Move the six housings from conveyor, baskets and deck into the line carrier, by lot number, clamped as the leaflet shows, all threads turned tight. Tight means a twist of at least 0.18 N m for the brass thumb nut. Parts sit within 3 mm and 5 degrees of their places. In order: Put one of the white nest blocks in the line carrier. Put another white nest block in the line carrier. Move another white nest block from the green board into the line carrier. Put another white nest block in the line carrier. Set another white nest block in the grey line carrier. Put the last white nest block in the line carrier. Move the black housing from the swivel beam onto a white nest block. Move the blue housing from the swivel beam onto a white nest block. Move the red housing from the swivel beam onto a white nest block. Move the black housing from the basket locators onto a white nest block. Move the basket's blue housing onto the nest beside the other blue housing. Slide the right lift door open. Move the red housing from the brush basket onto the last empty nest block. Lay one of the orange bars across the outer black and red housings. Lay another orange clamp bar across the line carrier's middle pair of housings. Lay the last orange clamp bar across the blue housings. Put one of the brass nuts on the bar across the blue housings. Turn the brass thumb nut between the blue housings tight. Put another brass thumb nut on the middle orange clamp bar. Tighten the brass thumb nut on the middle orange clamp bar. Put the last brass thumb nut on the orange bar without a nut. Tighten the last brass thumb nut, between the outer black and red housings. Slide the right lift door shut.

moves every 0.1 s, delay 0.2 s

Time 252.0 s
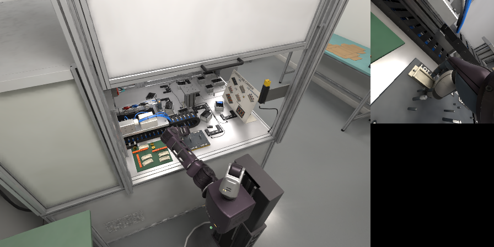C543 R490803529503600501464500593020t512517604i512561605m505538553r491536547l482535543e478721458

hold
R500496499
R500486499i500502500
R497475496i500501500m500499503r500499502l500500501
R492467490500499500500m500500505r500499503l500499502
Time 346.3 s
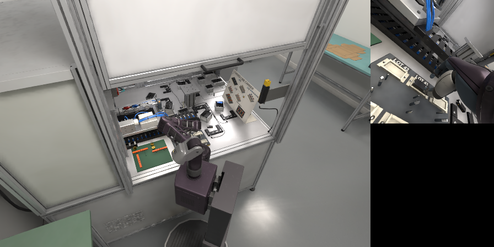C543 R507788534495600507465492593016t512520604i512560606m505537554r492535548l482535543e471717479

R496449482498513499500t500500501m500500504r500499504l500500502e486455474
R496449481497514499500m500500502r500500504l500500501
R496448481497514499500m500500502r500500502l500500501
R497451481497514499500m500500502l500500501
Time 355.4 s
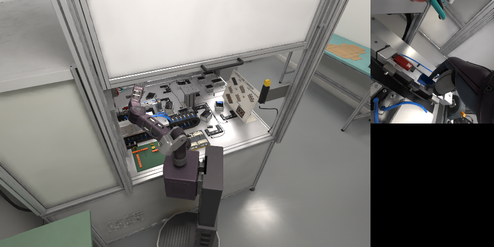C543 R412740561497600499466500594005t513528604i513555605m506537556r492534551l482533546e432694475

R541502465500504499500m500501498r500501498l500501498
R541502465500504499500e500480475
R541501465500504499500
R542502465500504499500
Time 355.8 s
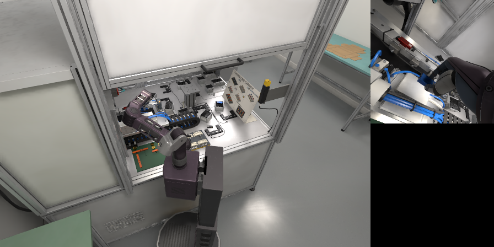C543 R428740547497600500471499596006t513527604i513555605m506537553r492534548l482534544e429685462

R540502466500504499500r499501499l500501500
R536502468499504499500
R531501473499503499500
R525501479500503499500
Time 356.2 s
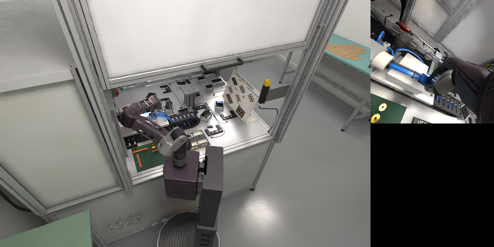C543 R444741534498600501477499597006t513527604i513555605m506538553r492535547l482535543e429679453

R517501486
R509500492
hold
hold
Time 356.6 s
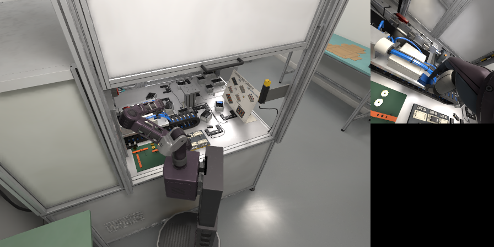C543 R452742526498600501480499598006t513527604i513555605m506538553r491535547l482535543e430677449

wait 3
R500500499
hold
hold
R500499499
Rt503515494r500501500
hold
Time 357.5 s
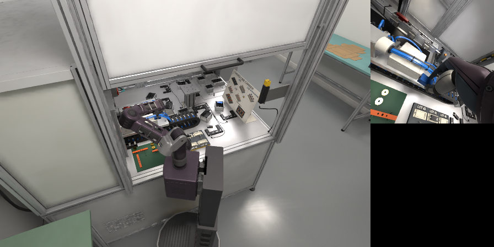C543 R452742526499600501480499598006t513527604i513555605m506538553r491535547l482535543e430677449

B497502495
B490509481
B480517464
B474523451
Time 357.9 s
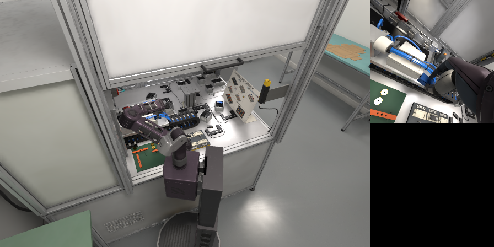C543 R454742527499600500481499598006t514528604i513555605m506538553r491536547l482535543e430677449

B472525448
B476522455
B484514470
hold
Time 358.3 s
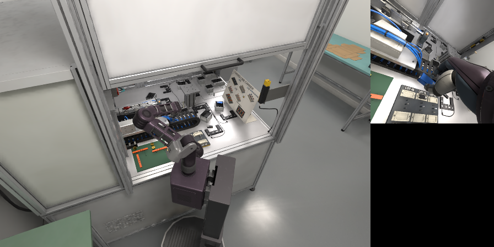C543 R484741520498600501495499600006t514528604i513555605m506538553r491536547l482535543e447676448

hold
hold
hold
hold
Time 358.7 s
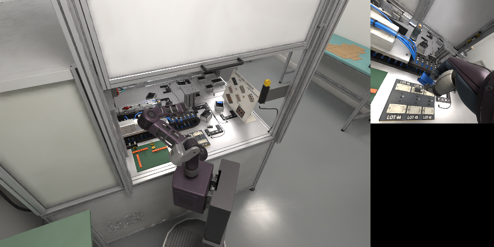C543 R490742519499600501499499600006t514528604i513555605m506538553r491536547l482535543e453677447

hold
hold
Rt501514495
hold
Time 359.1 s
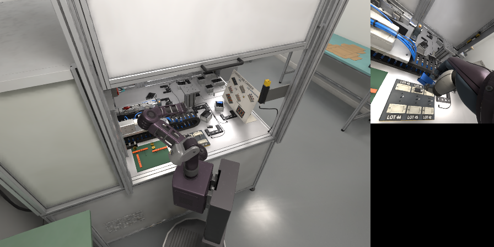C543 R490742519499600501499499600006t514528604i513555605m506538553r491536547l482535543e453677447

hold
hold
R500508500501498499500
R499519503501495499500
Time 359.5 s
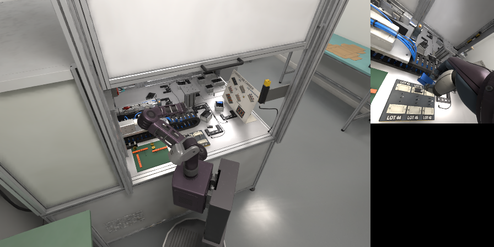C543 R490742519499600501499499600006t514528604i513555605m506538553r491536547l482535543e453677447

R499530505501493498500
R498537507501491498500
R498542507502489498500
R498545507502488498500
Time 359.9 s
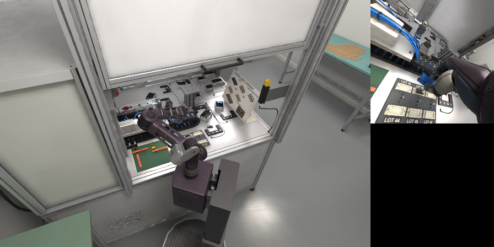C543 R490753521501600502490498599006t514528604i513555605m506538553r491536547l482535543e451685453

R498547507502488497500e498542521
R498548508502488497500
R498547508502489498500
R498547507502490498500
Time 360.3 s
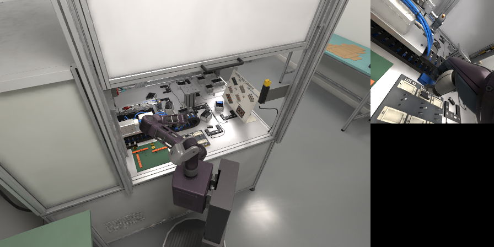C543 R489770524504600504475497597006t514528604i513555605m506538553r491536547l482535543e450698460

R498544505502492498500
R499540502502495499500e505536507
R500530500e505525505
R501521499500499500500e503515503
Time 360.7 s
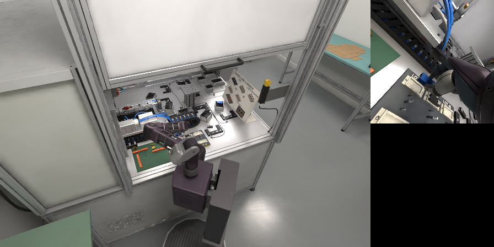C543 R488790528507600507462496592006t514528604i513555605m506538553r491536547l482535543e451719465

R500512499
R500506499
R500502498
hold
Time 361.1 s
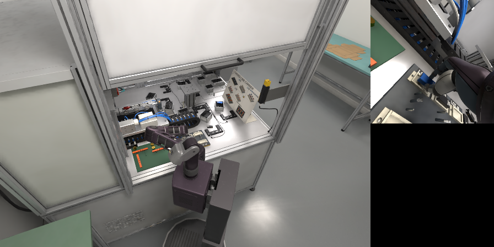C543 R488797528507600507461496592006t514528604i513555605m506538553r491536547l482535543e452724466

hold
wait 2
R500500499501500500500
R501500498502501501500
R501501498
